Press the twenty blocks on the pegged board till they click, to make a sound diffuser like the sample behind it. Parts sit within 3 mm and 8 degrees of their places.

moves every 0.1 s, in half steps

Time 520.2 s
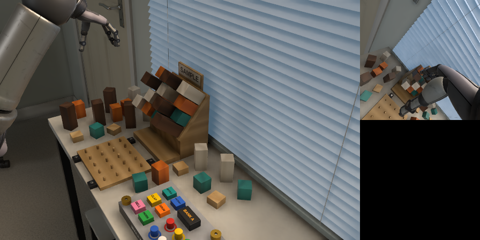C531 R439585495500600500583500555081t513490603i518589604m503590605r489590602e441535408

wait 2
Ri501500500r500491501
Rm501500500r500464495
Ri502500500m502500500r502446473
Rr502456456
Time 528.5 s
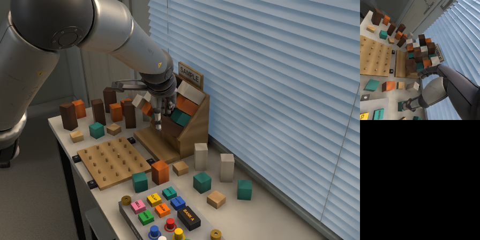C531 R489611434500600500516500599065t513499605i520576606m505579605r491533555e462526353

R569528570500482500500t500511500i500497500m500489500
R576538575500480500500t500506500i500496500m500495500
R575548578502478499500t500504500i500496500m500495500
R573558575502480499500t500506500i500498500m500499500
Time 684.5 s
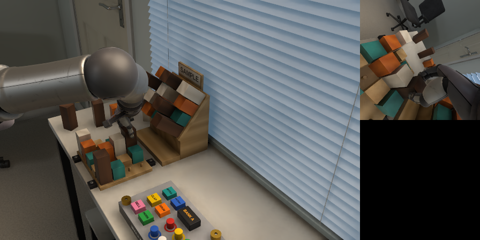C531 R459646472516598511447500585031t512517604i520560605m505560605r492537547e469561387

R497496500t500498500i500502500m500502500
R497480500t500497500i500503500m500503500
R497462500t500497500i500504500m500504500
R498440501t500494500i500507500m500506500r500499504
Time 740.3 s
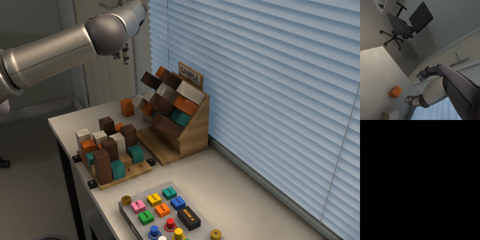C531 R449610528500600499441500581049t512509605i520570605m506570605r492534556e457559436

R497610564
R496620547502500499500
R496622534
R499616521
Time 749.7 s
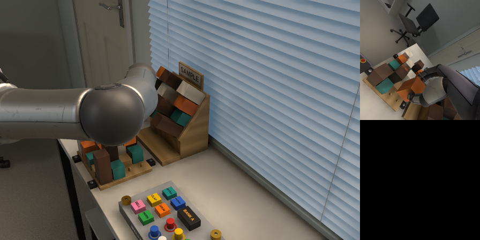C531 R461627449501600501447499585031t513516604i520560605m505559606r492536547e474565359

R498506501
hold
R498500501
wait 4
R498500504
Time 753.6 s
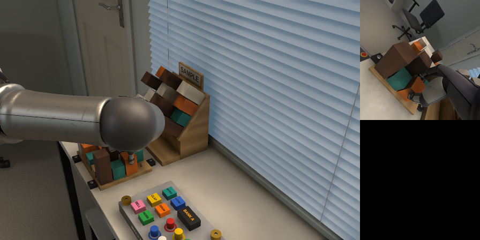C531 R461653450503600503446499584030t513517604i520559605m505559605r492536548e478574367

hold
R500518500
R499506498
R499494498
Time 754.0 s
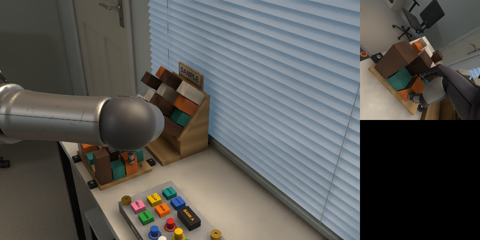C531 R461654450503600503446499584030t513516604i520559605m505559605r492536547e478574367

R499492498
R500492500
hold
R498492501
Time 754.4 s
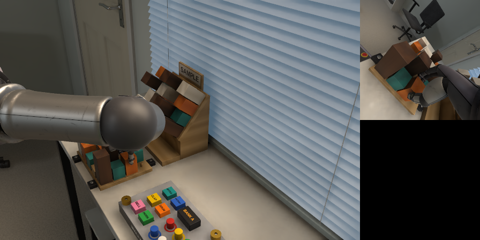C531 R461653450502600502446499584030t513517604i520559605m505559605r492536547e478573366

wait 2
R498496501t502528491i498486496m499486495
R497498500t501510498i499495499m500495498
Rt500499500i500501500m500501500
R498496501t500498500i500502500m500502500
R500480500t500497500i500503500m500503500
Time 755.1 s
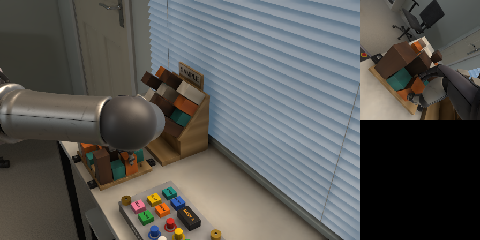C531 R461653450502600502446499584034t513515604i520561606m505561606r492536547e478573366

R498460501t500496500i500504500m500504500
R493434508500502500500t500494500i500506500m500506500r500499504
R485418520500504500500t500497500r500498505e494468492
R471414547500510497500r500498506
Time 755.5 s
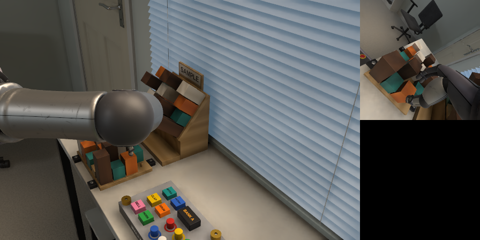C531 R460643451502600503447499585045t513510604i520567606m505567606r492535550e477569365

R457424571502518496500r500499505
R443446595502524493500e503422600
R437468607502526493500r500500502e496424629
R438486614502528493500e487436644
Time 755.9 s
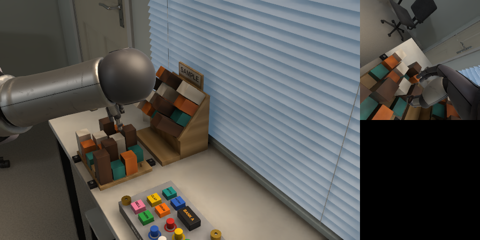C531 R451632466507600503458500591045t513510604i520568606m505568606r492534555e477556380

R446494618503530495500r500500501e483464639
R464496624505532493500e480492632
R485496628504532492500e476510624
R513496628504534492500t500501500e474516608
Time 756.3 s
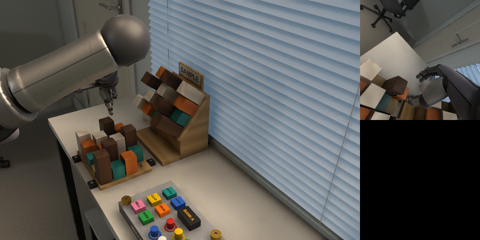C531 R444631488512599503475500597045t513510604i520568606m505568606r492534555e473552405

R536496625504534492500e471520598
R558498617501532492500e471524585
R572500609501530492500e470530578
R578508604501530492500e469540573
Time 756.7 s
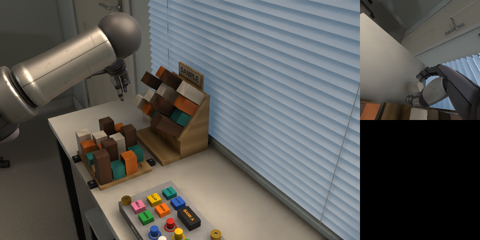C531 R453631510518598500495501600045t513511604i520568606m505568606r492534555e468556421

R580518600501528492500e466552573
R573534585499524493500e465562569
R559546568501520494500e466564560
R542552543500514497500e474558544
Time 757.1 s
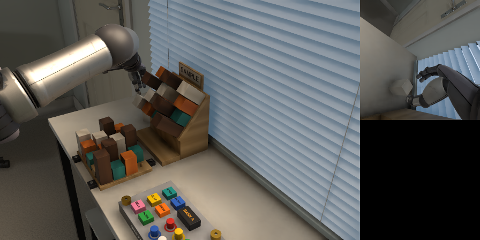C531 R465636526522598498509500600045t513511604i520568606m505568606r492534555e461566434

R526548523500508497500e484548528
R513538507
R504526502
R500514500500502500500
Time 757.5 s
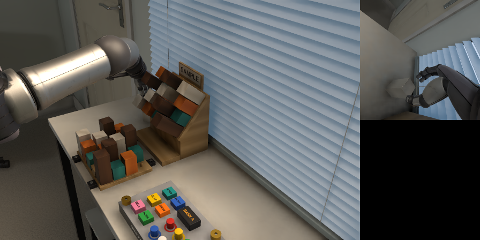C531 R468643529522597497513500599045t513511604i520568606m505568606r492534555e459573438

R500506500
hold
hold
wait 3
R500498497
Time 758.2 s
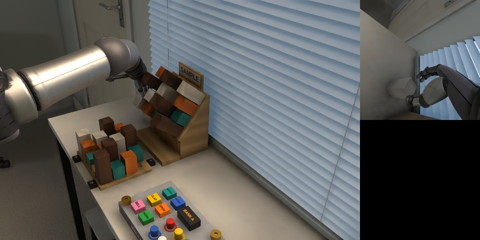C531 R468644529522597496514500599045t513511604i520568606m505568606r492534555e458573438

hold
hold
hold
R497508500
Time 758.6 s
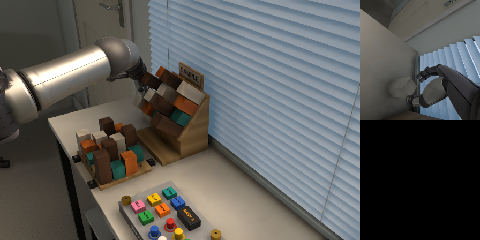C531 R469644529522597497514500599045t513511604i520568606m505568606r492534555e459573438

R498518501
R498528501
R500530500
R500528500
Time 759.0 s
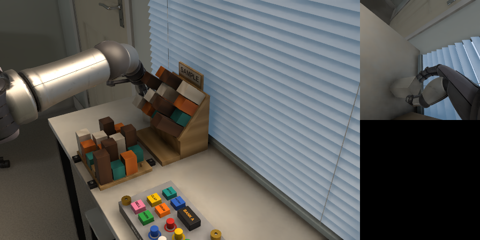C531 R469649529522597496513501599045t513511604i520568606m505568606r492534555e458576439

R497524500t500504500i500496500m500495500
R497518500t500505500i500495500
R497510500502500499500t500505500i500495500m500494500
R499504498t500504500i500495500m500494500
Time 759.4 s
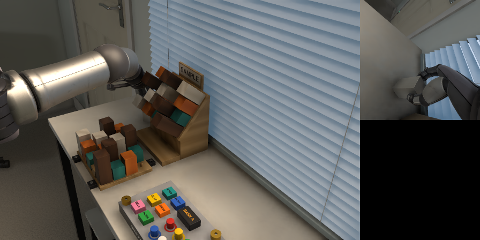C531 R468653529523597497514500599035t513515604i520563606m505563606r492534555e457578439

Rt500504500i500494500m500494500
Rt500499500i500494500m500500499
Rt500504500i500498500m500498499
Rt501511498i500497499m500496498r500500498
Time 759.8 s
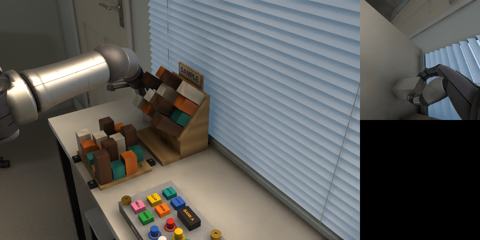C531 R468653529523597497513500599033t513514605i520560606m505561605r492534555e457578439

R500496500t501518496i499495498m500492498
R500480500i499493498r500500497
R497458500t501516496i499491498m500491497
R495430497m499490497r500500498e512458486
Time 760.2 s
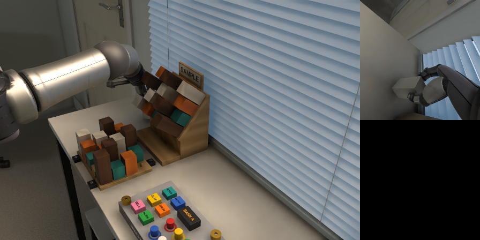C531 R469648529523597497514500599031t513517604i520561605m506561605r492534552e458576439

R492408493500498500500r500500498e516446475
R487388484500496500500t501516497r500500498e517432471
R478378476500494500500e517422461
R466380461500490500500m500492498r500500498
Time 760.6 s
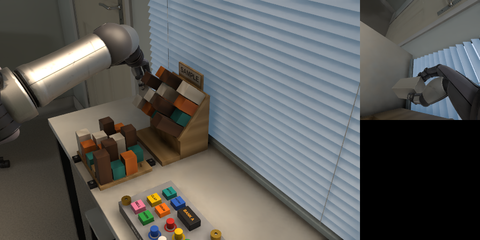C531 R467632527523597498512500599031t513516604i520560605m505560605r492534550e461564434

R453392445500486500500
R438418426500480500500
R427444409498476501500r500501498e521436424
R421472399498474501500e523452420
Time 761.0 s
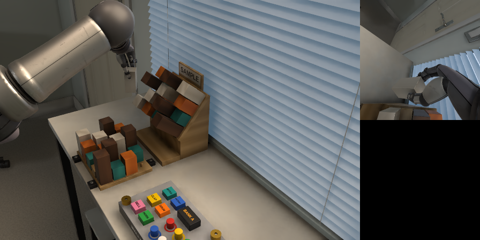C531 R455615513523597501498499600031t513516604i520560605m505560605r492534548e464550422

R424492392498472501500e525466419
R437506384500470500500e527476412
R457510376500468500500r499501499e530486399
R489512371497466500500e531500383
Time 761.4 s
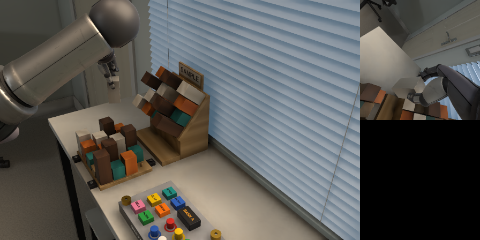C531 R446615492523597506480499598031t513516604i520560605m505560605r491535547e469544406

R515512372497466500500
R545512380498466501500
R564514387498468501500
R578518396500472500500e511564360
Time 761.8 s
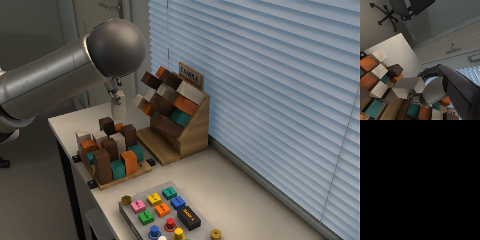C531 R454617470522597510460500592031t513516604i520560605m505560605r491536547e474548381

R580528405500474500500
R572544417500478500500
R558554435498482501500
R536556458497488500500
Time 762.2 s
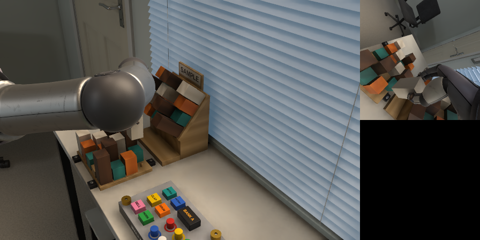C531 R467625456519597512449499586031t513516604i520560605m505560605r491536547e474561362

R519550479499492498500
R507538492
R502526499
R500512500
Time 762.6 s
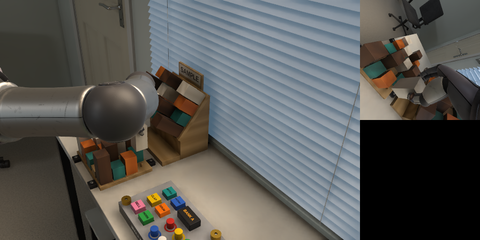C531 R469632454520597513447500584031t513516604i520560605m505560605r491536547e475565360

R498506501
hold
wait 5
R497498503
hold
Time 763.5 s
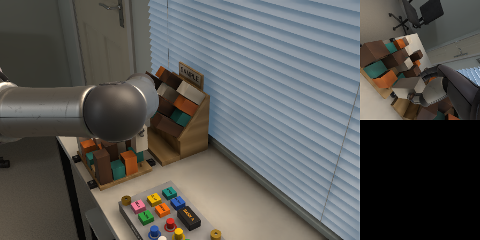C531 R469632454520597513447500585031t513516604i520560605m505560605r491536547e475565361

hold
hold
R500504503500500497500
R498510504501500494500
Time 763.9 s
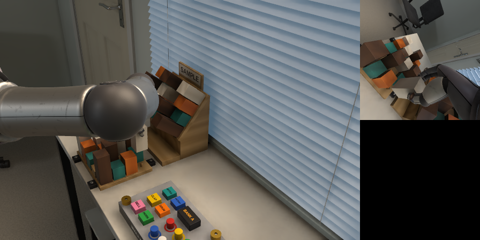C531 R469632455520597513447500585031t513516604i520560605m505560605r491536547e475565361

R498524504
R498534501
R498546501e509520511
R498552501
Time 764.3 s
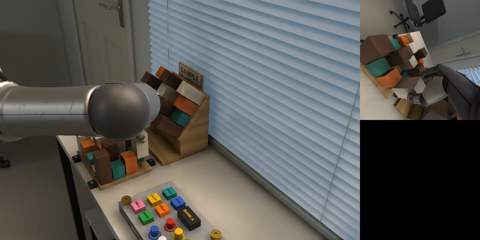C531 R469639455522597513447501585031t513516604i520560605m505560605r491536547e476566363

R498546501
R498534501
R498520501
R498512501
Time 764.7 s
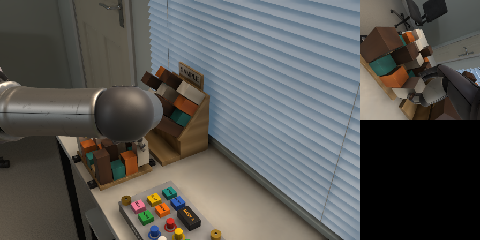C531 R469646455522597513447501585031t513516604i520560605m505560605r491536547e477568365

R497508500
R497506500
R498506501
R498506501
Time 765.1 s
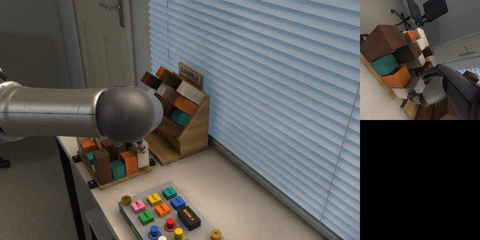C531 R469647455522597513447501585031t513516604i520560605m505560605r491536547e478569366

hold
hold
Rt500517496i499493498m500491497r500501500
hold
hold
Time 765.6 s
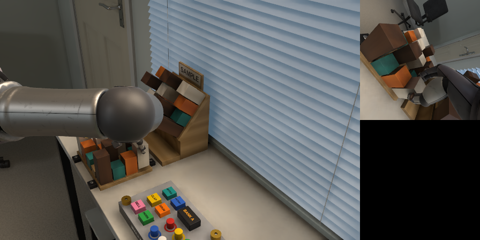C531 R469648455522597513447501585031t512516604i519560605m505560605r491536546e478569366

R498504501t502526492i499488497m500487495r500500501
R498510501t503535486i499483495m499482492
R498518501t503536486i499482495
R500520500i498482495m499481492
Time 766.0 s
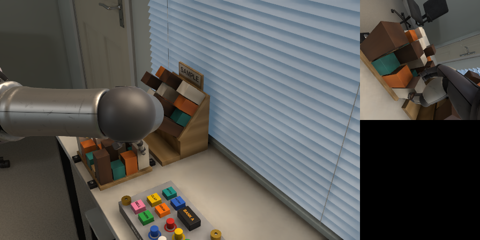C531 R469649455522597513446501584030t512517604i520560605m505560605r491536547e478570367

R501520502
R500522500500500500500t504536486r500500499
R501522502
R501516502
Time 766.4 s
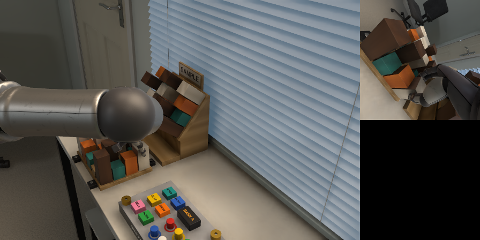C531 R469650455523596514447500585030t511517604i519559605m505559605r491536547e478570367

R501506502
R500494500
R500492500
R500492500
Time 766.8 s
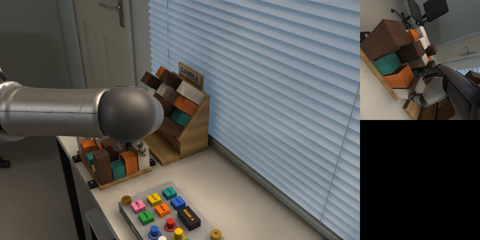C531 R469650455522597513447501584030t511517604i519559605m505559605r491536546e478570367

hold
hold
R498496501t503528491i499486496m500485495
R498498501t501510498i500495499m500495499
Rt500499500i500501500m500501500
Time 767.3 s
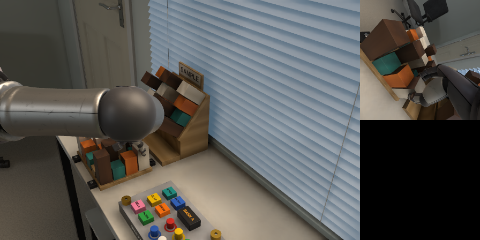C531 R469650455522597513446500584031t512516605i520560605m505560606r491536546e478569367

Rt499498500i499502500m499502500
R497484500t500497500i499503500m499503500
R497466500t500496500i500504500m500504500
R499440498t500494500i500507500m500506500r500499504
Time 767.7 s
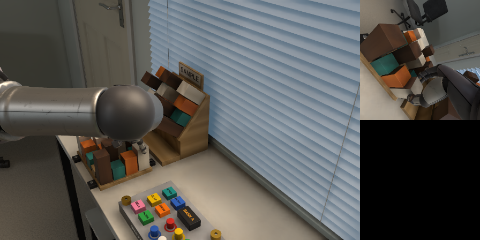C531 R469646455522597513447501585039t512512605i519564605m505564606r491536547e478568366

R499422496498500501500t501497500i501504500m501504500r501497505e485484468
R500406487497500505500r501498506
R499400473493500511500t501498500i500503500m500503500r500499505
R503406456490500516500t500489500i500512500m500512500r500500504
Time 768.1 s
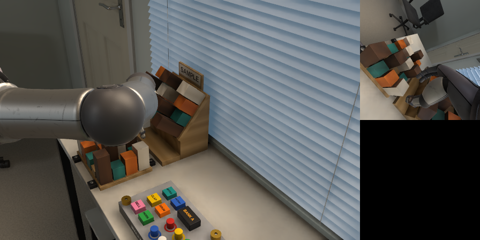C531 R469630452518598511447501585047t513509605i520569606m505569606r492534553e474565359

R503420443488500520500t500488500i500513500m500513500
R504438441488500523500
R502454445489498522500m500504499
R502470458490498516500
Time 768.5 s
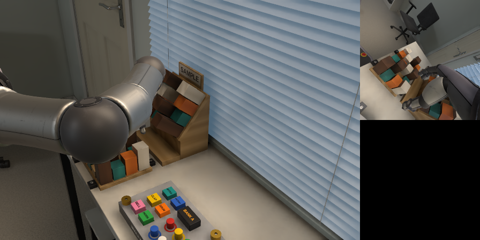C531 R470619441505600504446500584070t512498605i520581606m505581605r492534555e470566350

R501482469492500512500
R501494479493500508500
R500500487495500507500
R501504494
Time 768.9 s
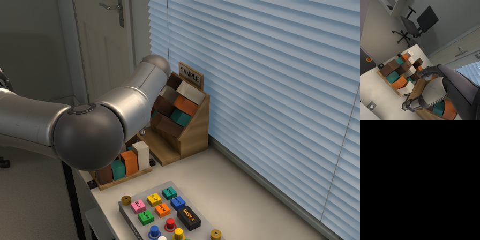C531 R470618437500600500446500584070t512498605i520581606m505581605r492534555e468567347

hold
hold
hold
hold
